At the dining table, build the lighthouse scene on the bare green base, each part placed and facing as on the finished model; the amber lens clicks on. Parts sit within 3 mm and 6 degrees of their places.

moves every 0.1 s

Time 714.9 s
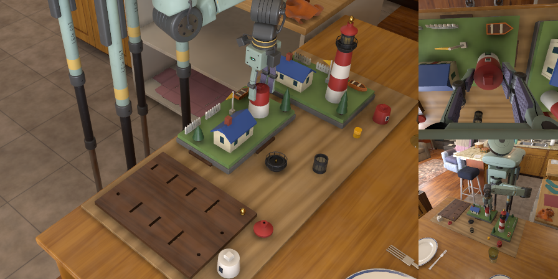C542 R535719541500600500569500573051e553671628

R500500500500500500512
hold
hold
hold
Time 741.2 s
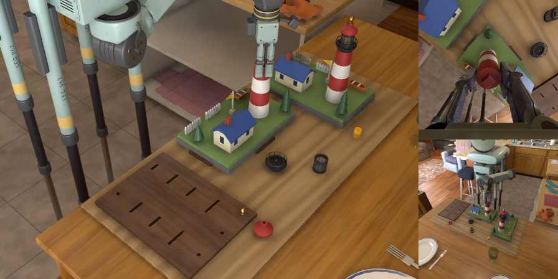C542 R535699541500600499507499400045e489655618

hold
hold
hold
R500493500
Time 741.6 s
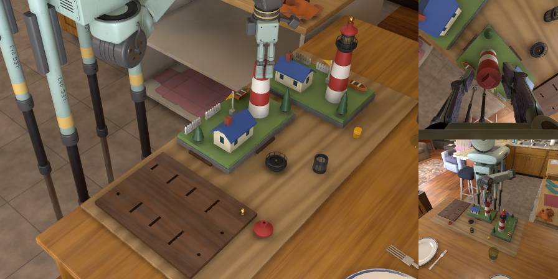C542 R535699541500600499507499400054e489655618

R501484500
R501476500
R501474498500501500503e505497495
R502476487e513496488
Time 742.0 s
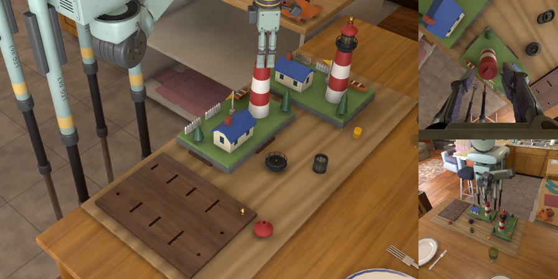C542 R535691541501600499507499400054e489652616

R505481473500502500508e524497479
R508493457501503500500e532495468
R510508447501503500506e535497463
R510521444500503500500
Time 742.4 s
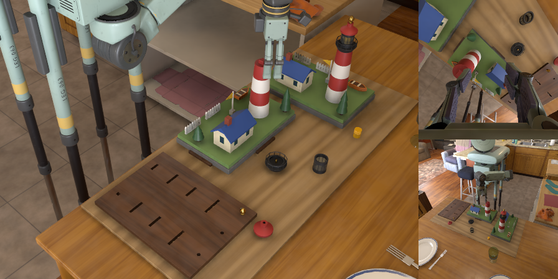C542 R538688526500600500503500400065e501650604

R509530445500503500505
R508539452500503499500
R507546458499503499503
R506552466499503500500
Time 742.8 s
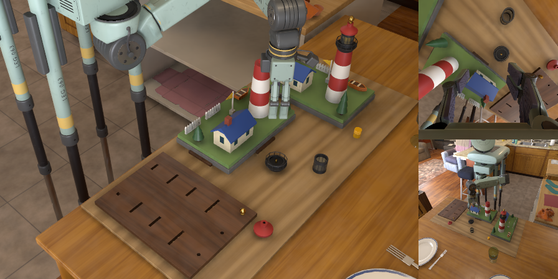C542 R542705504500600500498500400073e513653590

R505556473499503500500
R504558479499503499500
R503555483499503499503
R502545488
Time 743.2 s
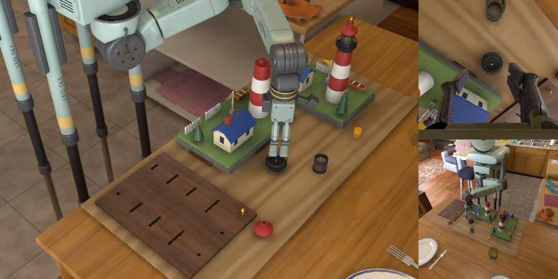C542 R543727495500600500494500400076e520663583

R502532492500502500500
R501516496
hold
hold
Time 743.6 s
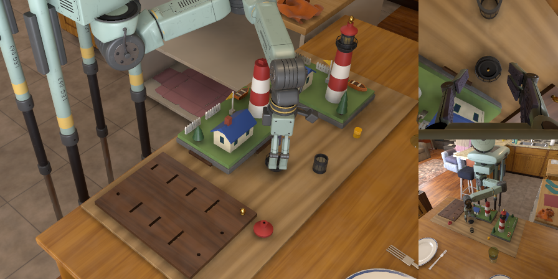C542 R544733493500600500493500400076e522667581

hold
R500508500
R500516500
R500520500e503514502
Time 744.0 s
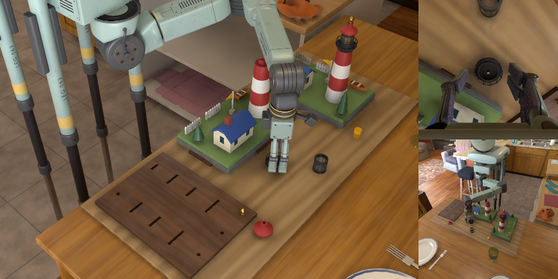C542 R544736493500600500493500400076e522668581

R500517500e502512503
R500511500
R500505500
hold
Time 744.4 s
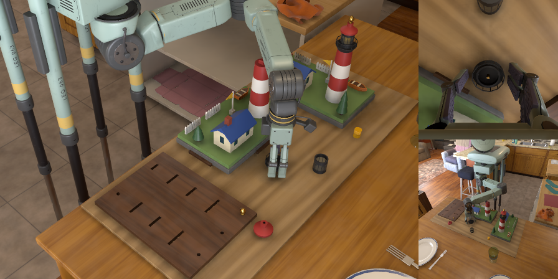C542 R544741493500600500493500400076e523671581

R500500500500500500477
hold
hold
hold
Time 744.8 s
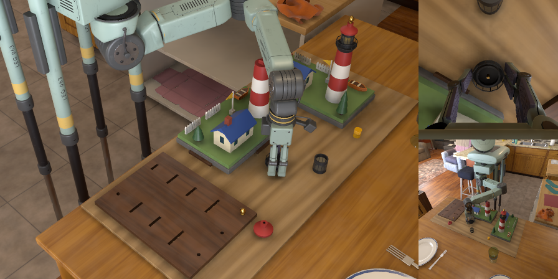C542 R544741493500600500493500400058e523671581

hold
hold
hold
R500500500500500500494
hold
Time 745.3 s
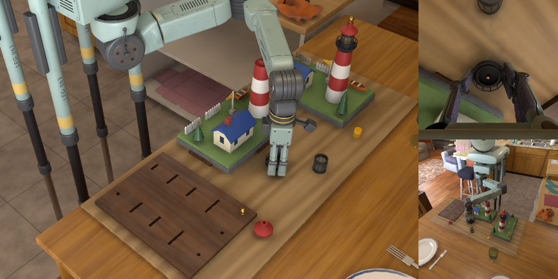C542 R544741493500600500493500400057e523671581

hold
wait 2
R500496500
R500490501
R500476505500499500500
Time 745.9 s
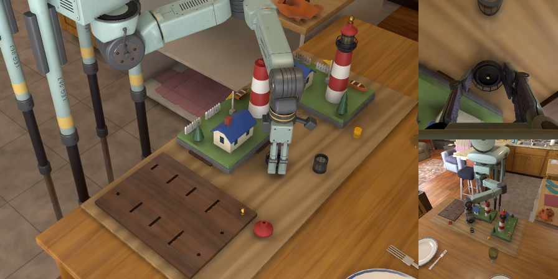C542 R544739494500600500493500400057e523671581

R499462509500497500500
R498448513500496500500
R497439515500495500500
R497436519500494500500
